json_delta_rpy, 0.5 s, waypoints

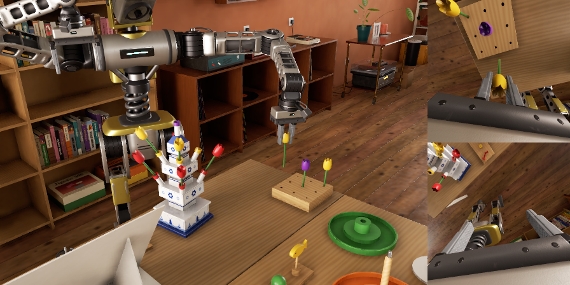R 240 -200 1236, 0 0 -100, 0 -100 0, 110. L 398 434 947, -6 -5 -100, -6 -100 5, 26. Base. Camera 1525 -210 1505, -87 29 -40, 33 94 -3

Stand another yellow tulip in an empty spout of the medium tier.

{"right": {"position": {"x": 0.1, "y": 0.1, "z": 0.2}}, "left": {"position": {"x": -28.0, "y": -171.2, "z": 84.4}, "rotation": {"roll": -2.6, "pitch": -10.3, "yaw": 3.3}, "grip": 0.00}}
